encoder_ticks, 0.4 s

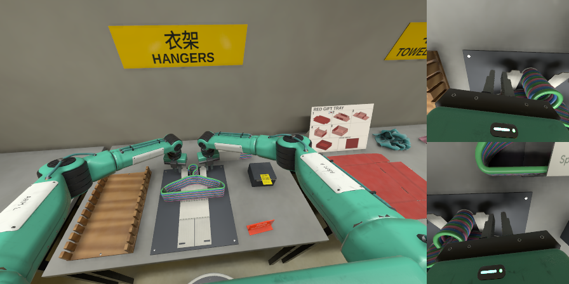R joints 72 10 -100 60 79 -72 45, 678 -43 45, 0 -4 -100, 16 -99 4, 15. L joints 70 21 -95 67 74 -73 41, 679 135 45, 1 4 -100, -15 -99 -4, 15. Torso joints 755. Base. Camera 141 -8 743, 73 -8 -68, -11 -99 0
2871,2164,913,2733,2946,1230,2556,15,2843,2290,972,2814,2894,1212,2512,15,755,0,0,2048

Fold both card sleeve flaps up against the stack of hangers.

2900,2203,908,2840,2953,1212,2608,17,2860,2331,978,2915,2894,1185,2558,17,755,0,0,2048
